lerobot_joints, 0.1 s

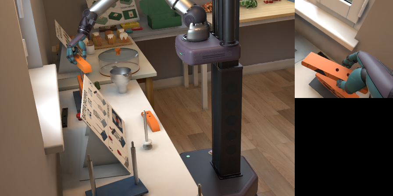R joints 42 52 35 82 15 32 -46, 642 -69 999, -10 28 -95, 95 30 -1, 30, tips 15 24 124, 24 69 125, 6 69 125, -10 42 56, -22 41 51. Torso joints 754. Base. Camera 580 1911 1668, -12 -90 -42, -98 17 -8
{"j1.pos": 41.8, "j2.pos": 51.6, "j3.pos": 35.1, "j4.pos": 82.3, "j5.pos": 15.2, "j6.pos": 32.5, "j7.pos": -46.3, "grip.pos": 31, "thumb_x.pos": 14.9, "thumb_y.pos": 23.9, "thumb_z.pos": 124.2, "index_x.pos": 24.1, "index_y.pos": 68.8, "index_z.pos": 125.4, "middle_x.pos": 5.6, "middle_y.pos": 68.8, "middle_z.pos": 125.1, "ring_x.pos": -9.9, "ring_y.pos": 42.2, "ring_z.pos": 56.2, "little_x.pos": -21.7, "little_y.pos": 41.2, "little_z.pos": 51.2, "t1.pos": 754.2, "forward.pos": 0.0, "left.pos": 0.0, "turn_left.pos": 0.0}

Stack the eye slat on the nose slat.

{"j1.pos": 40.5, "j2.pos": 52.3, "j3.pos": 31.1, "j4.pos": 79.9, "j5.pos": 16.5, "j6.pos": 28.0, "j7.pos": -40.6, "grip.pos": 16, "thumb_x.pos": 18.4, "thumb_y.pos": 56.0, "thumb_z.pos": 112.4, "index_x.pos": 21.8, "index_y.pos": 51.7, "index_z.pos": 120.3, "middle_x.pos": 6.0, "middle_y.pos": 52.2, "middle_z.pos": 119.1, "ring_x.pos": -10.4, "ring_y.pos": 41.7, "ring_z.pos": 56.8, "little_x.pos": -21.0, "little_y.pos": 40.4, "little_z.pos": 51.8, "t1.pos": 754.3, "forward.pos": 0.0, "left.pos": 0.2, "turn_left.pos": 0.0}
